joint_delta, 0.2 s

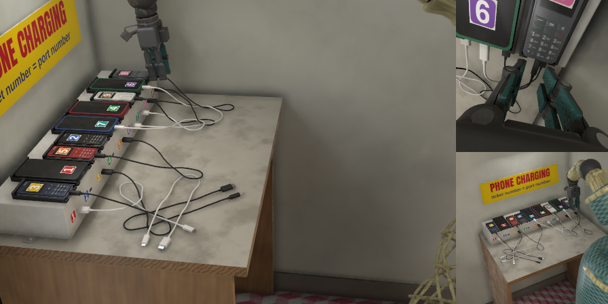R joints 119 22 -26 61 13 -63 -20, 812 -688 108, -10 2 -99, -32 -95 1, 31. Torso joints 637. Base. Camera 825 929 802, -11 -85 -52, -99 15 -4

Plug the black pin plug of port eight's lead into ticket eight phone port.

R502499499502500500500503 B500500500
